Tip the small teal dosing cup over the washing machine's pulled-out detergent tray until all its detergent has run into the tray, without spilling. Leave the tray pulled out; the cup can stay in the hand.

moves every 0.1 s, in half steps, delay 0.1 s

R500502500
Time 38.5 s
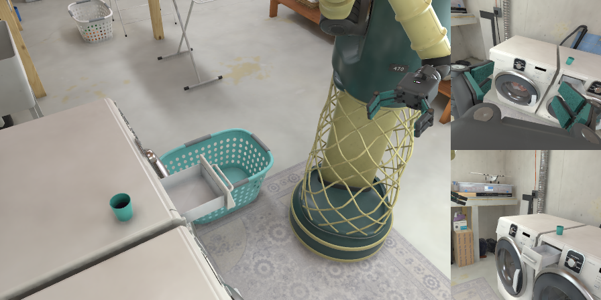C543 R598641430434535433433514573112e559533496

R490504500
R476510499
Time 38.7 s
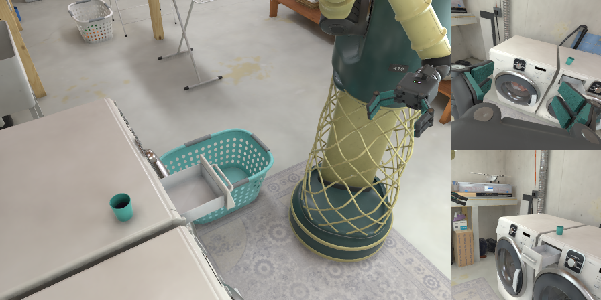C543 R598641430434535433433514573112e559533496

R449516499
R425522498502500502500
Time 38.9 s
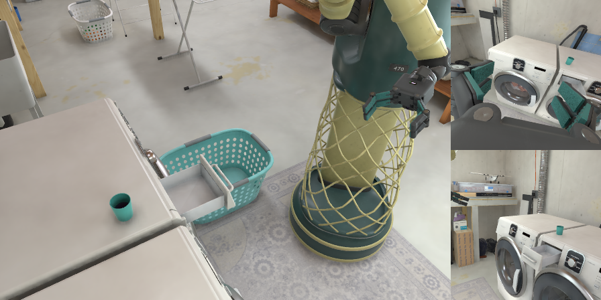C543 R595642430434535433433514573112e557534496

R409528499
R398530499502502502500
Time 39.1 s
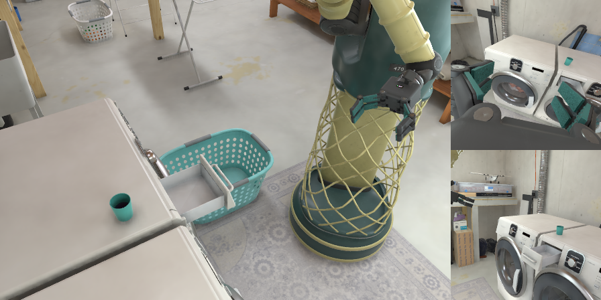C543 R586644430434535433433513573112e552535498

R394532498
R394532500502502502500
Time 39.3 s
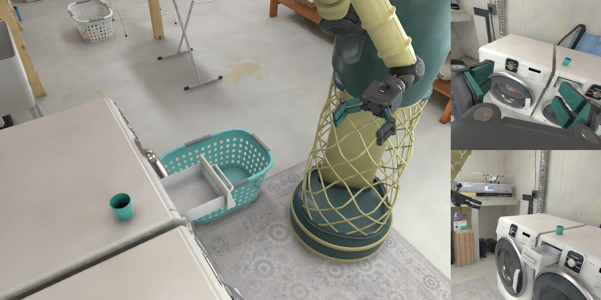C543 R575647429433535434433512574112e544537500

R394532502e432516538
R394532502502502502500
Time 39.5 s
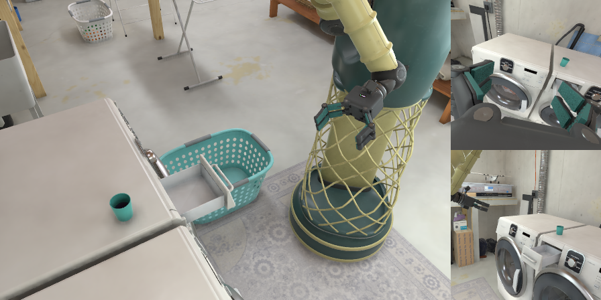C543 R563651429433535435434511574112e535540503

R394530500501502504500
R394530500501502504500
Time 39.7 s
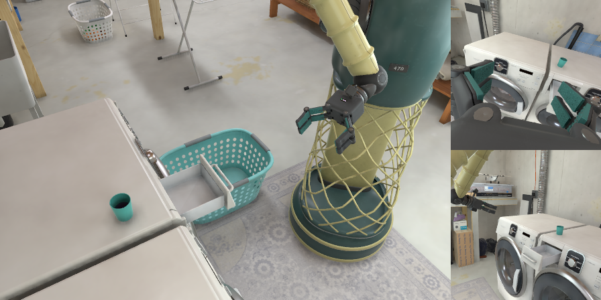C543 R552654429432534435434510574112e528542507

R394530500502502502500e440520546
R394530500502502502500e447520545
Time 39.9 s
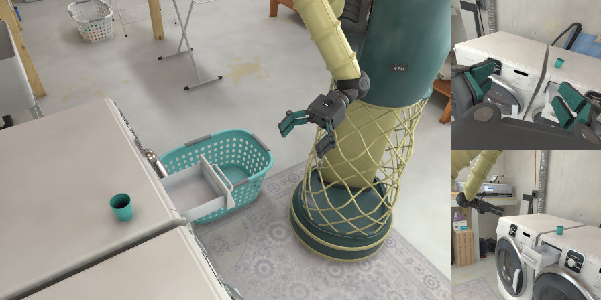C543 R540657429431534436434509575112e521545511

R394530500503502505500e449522543
R394530500e449522543
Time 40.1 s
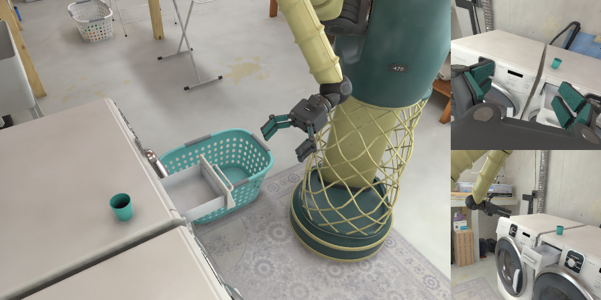C543 R529660429431534436435508575112e515547515

R392530500501502504500e451522542
R392530500e456524540
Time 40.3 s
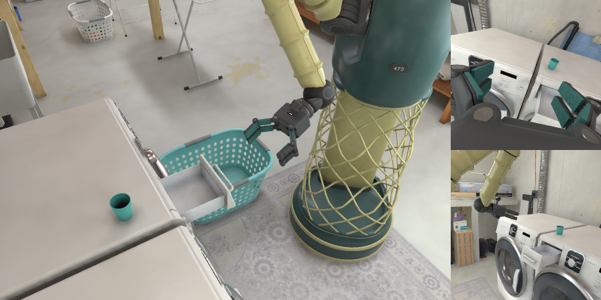C543 R517663429430533437435507576112e509550519

R393530498502502502500
R395528496503502505500
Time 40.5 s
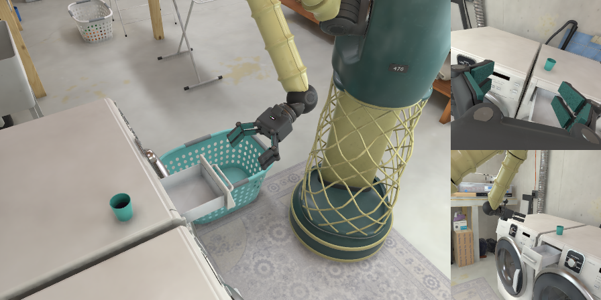C543 R505667428429533437435506576112e504553523

R395530496e466524530
R393530496502502502500e470524527
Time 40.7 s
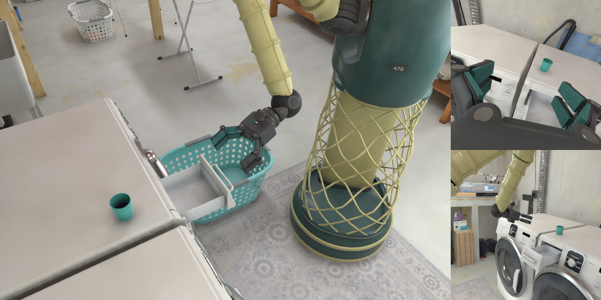C543 R494670428428532438436504577112e500556526

R395528494502502502500e471526525
R396530492e472528521
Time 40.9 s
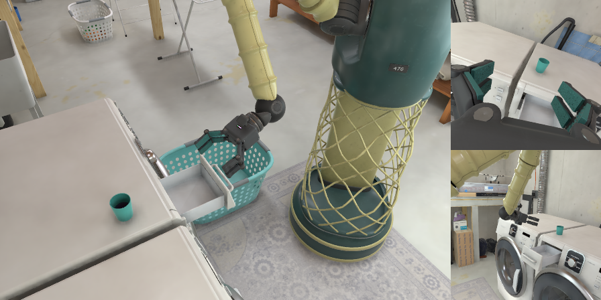C543 R483673427428532439436503577112e497559529

R396530491502500502500e474528518
R394532492e475532514
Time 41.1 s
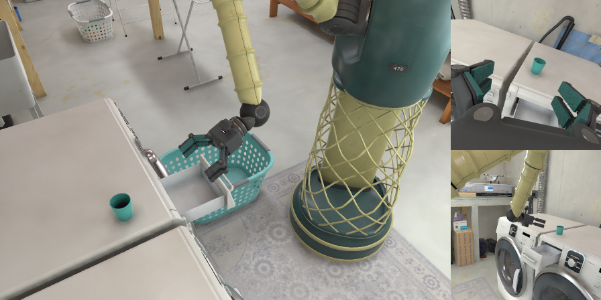C543 R471676426427532439437502577112e493563531

R400528489502502502500
R407526488
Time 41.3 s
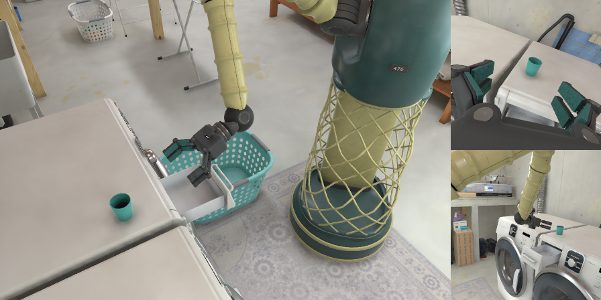C543 R460680425427532440437501577112e490566532

R427520490500500502500
R449514492500500502500e490516500
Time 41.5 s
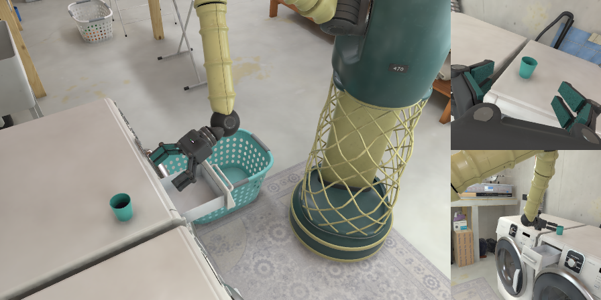C543 R450682424426532440437500578112e488570533

R471506494
R491502496
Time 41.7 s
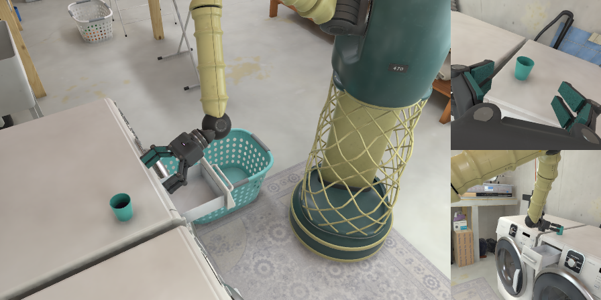C543 R445684423426531440437500578112e486573533

hold
hold
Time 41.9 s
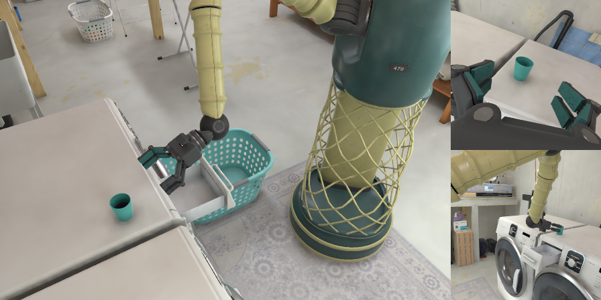C543 R444684423426531440437500578112e486573533

hold
hold
hold
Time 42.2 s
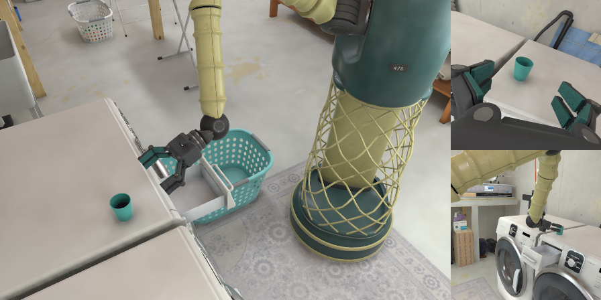C543 R444684423426531440437500578112e486573533

R504500499
hold
R504502499
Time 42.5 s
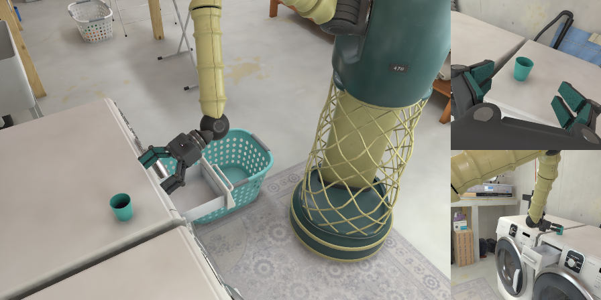C543 R444684423426531440437500578112e486573532

hold
hold
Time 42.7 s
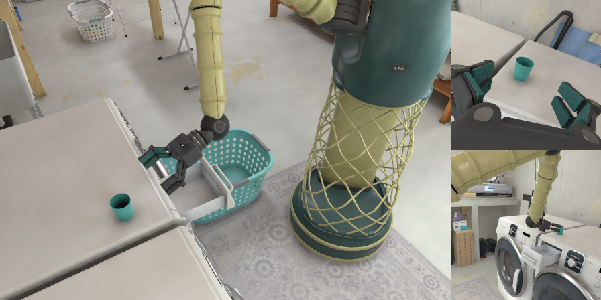C543 R445684423426531440437500578112e486573532

R494508491
R481516480
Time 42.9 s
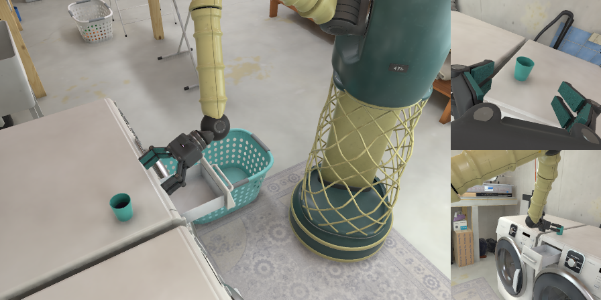C543 R445684423426531440437500578112e486573532

R467526467
R455532457500500500494e501530464
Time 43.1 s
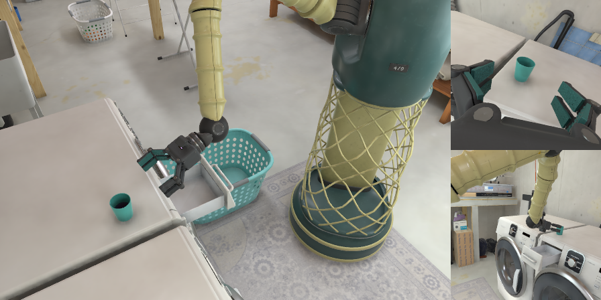C543 R443685421426531440437500578112e486575530

R448532452e502532458
R448528452500498500488e501534462
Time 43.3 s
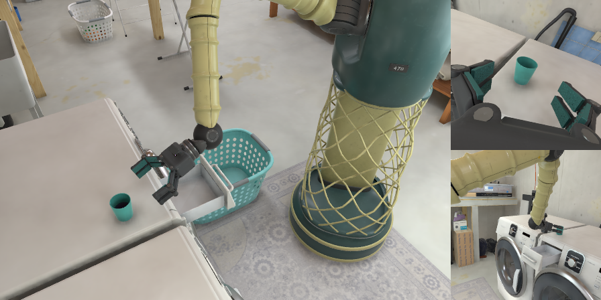C543 R438689416426531441437500578110e486579526

R453522460
R459518468500500500488
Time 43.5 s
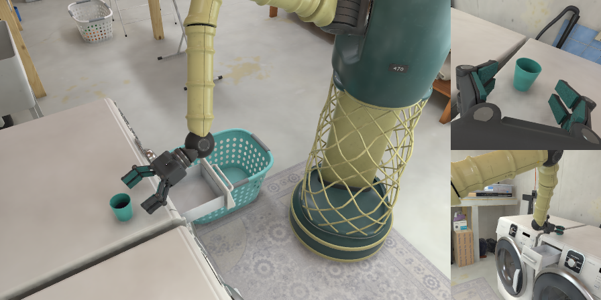C543 R432692411426531440437500578098e486583522

R468512476
R477510481
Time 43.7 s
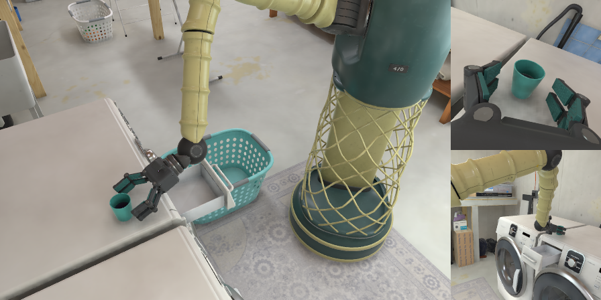C543 R427694407426531440437500578088e486586519

R490506490
R498502498
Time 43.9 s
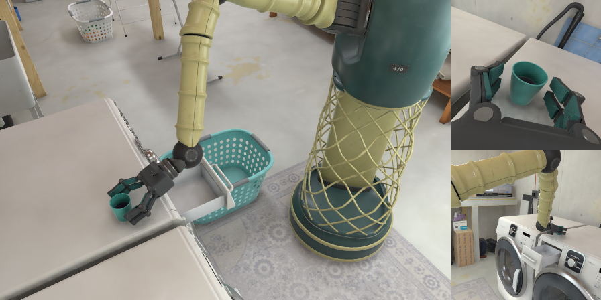C543 R425695405426531440437500578086e486588517

hold
R502500500500500502475
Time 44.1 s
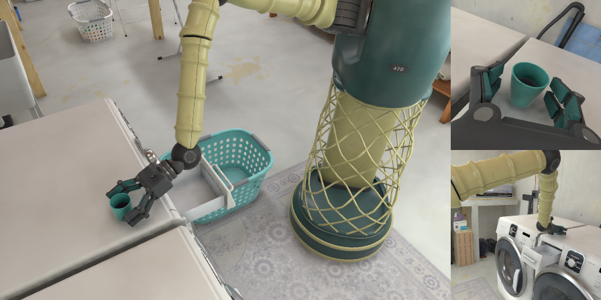C543 R424695404426531440437500578086e486589517

R502500500
hold
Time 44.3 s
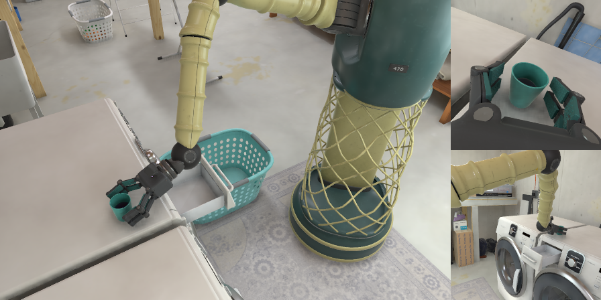C543 R424695404426531440437500578085e486589517

hold
R502500500500500500481
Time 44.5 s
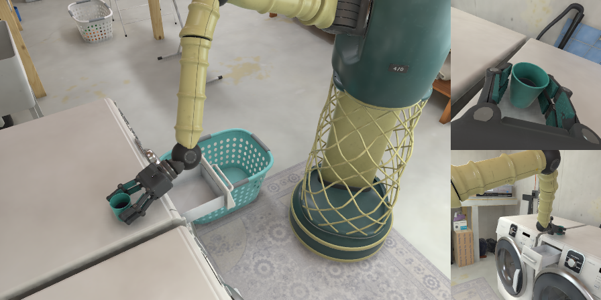C543 R424695404426530440437500578061e486589517

hold
hold
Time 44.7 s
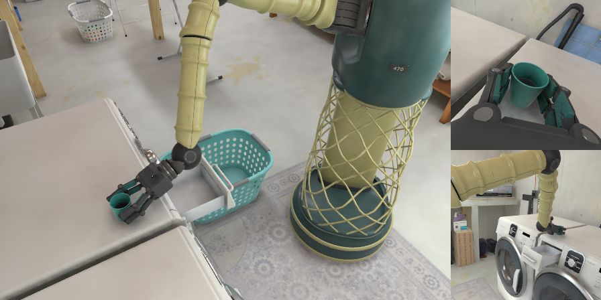C543 R424695404426530440437500578053e486589517

hold
hold
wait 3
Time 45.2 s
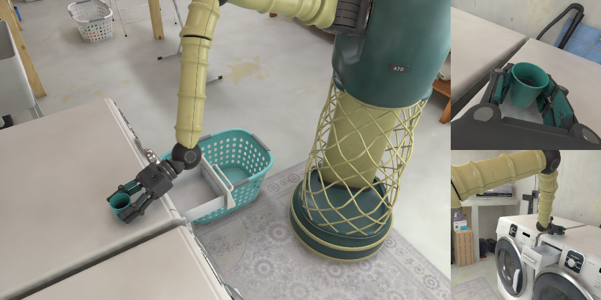C543 R424695404426531440437500578052e486589517

hold
hold
R502500502
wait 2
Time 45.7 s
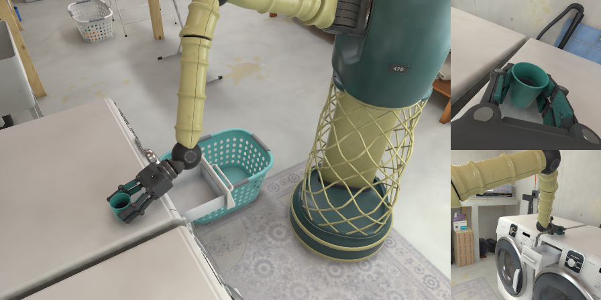C543 R424695404426530440437500578052e486589517

hold
R502488502
R507474505
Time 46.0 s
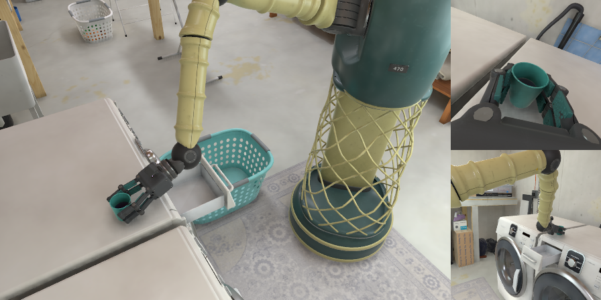C543 R424695405426531440437500578052e486589517

R517462516e506460522
R531458530e506450532
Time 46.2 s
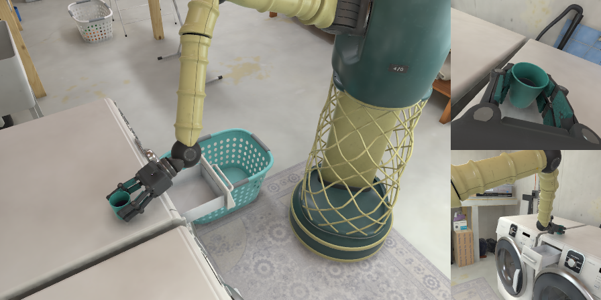C543 R424693405426531440437500578052e486587518

R550462548e504448545
R563472563500502500500e503452551
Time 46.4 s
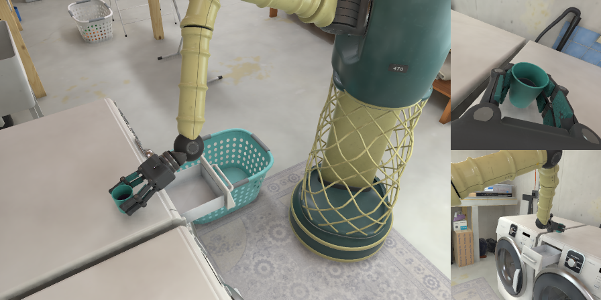C543 R427688408426531440437500578052e486582521

R570488570502504498500e501460549
R572500573504504499500e502464543
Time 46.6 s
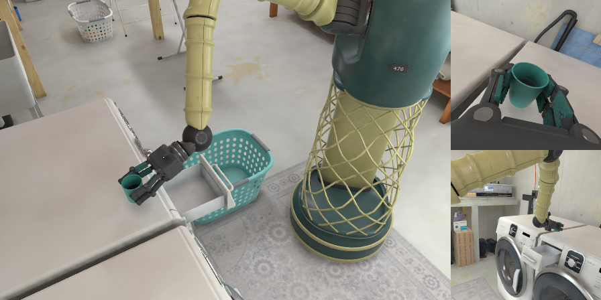C543 R434685415426531440437500578052e486577527

R573512575511502496500e509460536
R573520577516500493500e517456528
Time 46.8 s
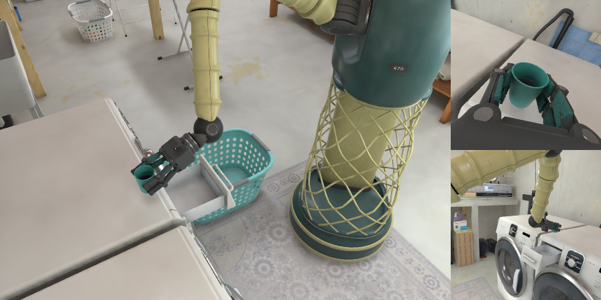C543 R441685423425532442438499579052e486574532

R573528577522498490500
R569536574527498487500
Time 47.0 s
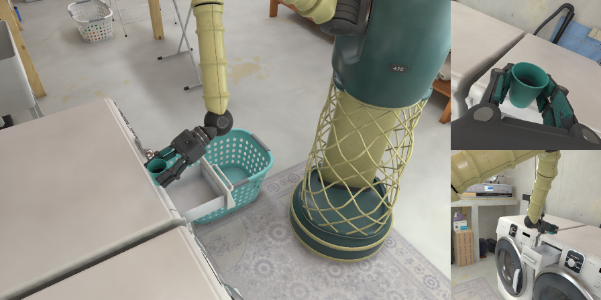C543 R449687431426537443438497578052e487570535

R566546570529498487500e527458499
R559552564525498488500e522470490
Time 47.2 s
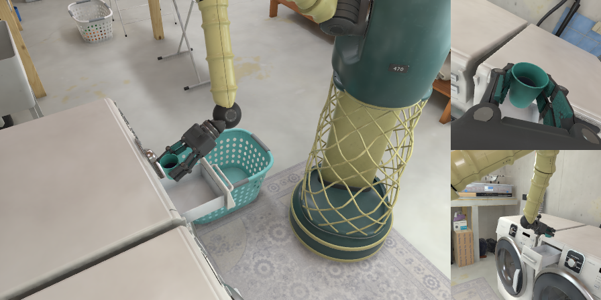C543 R456690439429545446437492577052e489566537

R547552552518498491500e510488488
R533552543514498492500e500502492
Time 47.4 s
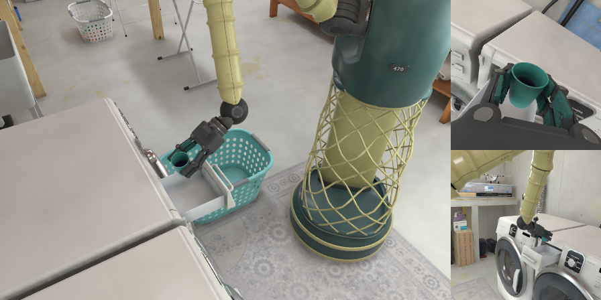C543 R463695446431553450435487575052e491563536

R521544528e495510495
R513532517
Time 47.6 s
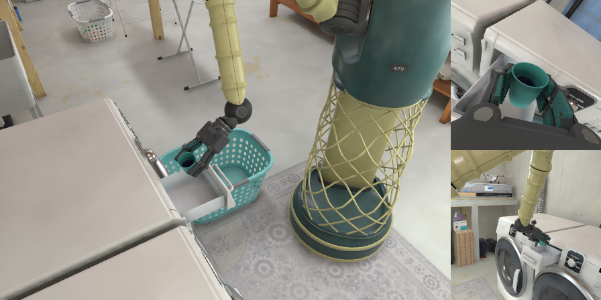C543 R466701451433557452435485574052e491564535

R507516507
hold
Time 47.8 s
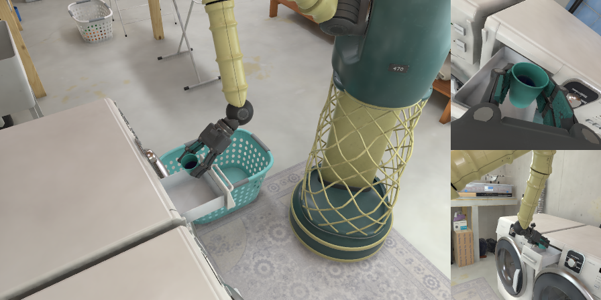C543 R467704453434558453434485574052e490566534

hold
hold
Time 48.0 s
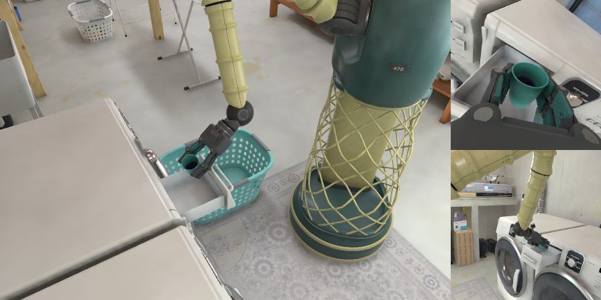C543 R468705453434558453434485574052e490566534

R502500500507498497500
R500500502511496496500
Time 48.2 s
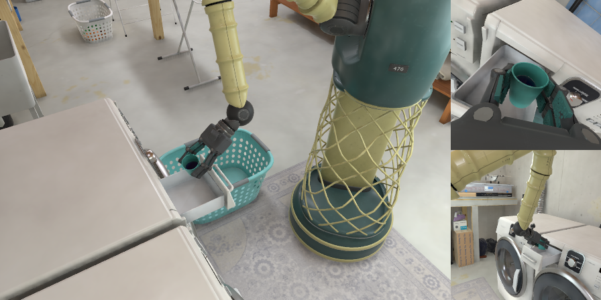C543 R468705453434558453434485574052e490566534

R500498502518492493500
R500498502524490490500
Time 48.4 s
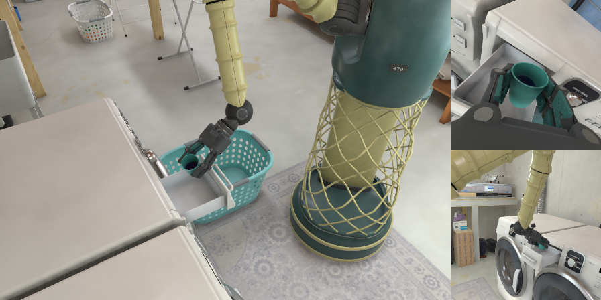C543 R468705453435561454433483572052e491564533

R500498502529486489500
R499498504530482489500
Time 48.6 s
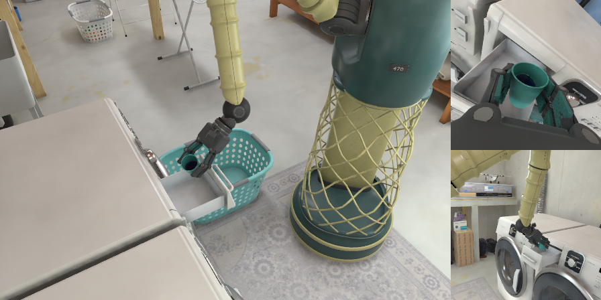C543 R467705453439567457429480568052e495560531

R495498503530480491500
R493498503530478493500
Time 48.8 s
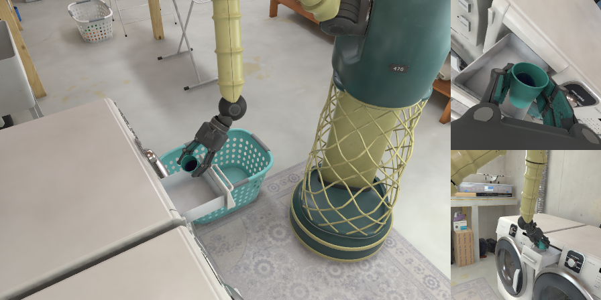C543 R467705454445573461424475560052e501555527

R494498501527476495500
R492498499525476495500
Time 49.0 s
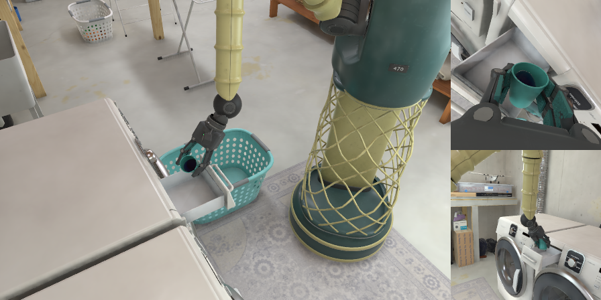C543 R466705454450579464419471551052e508550521

R492498500525474497500
R492498500525472499500
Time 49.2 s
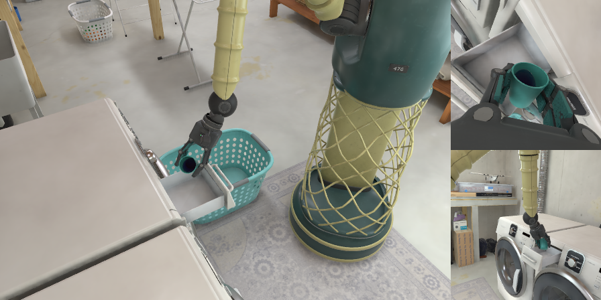C543 R466705454454583467414469540052e514548515

R492498500522470500500
R490498498520470502500
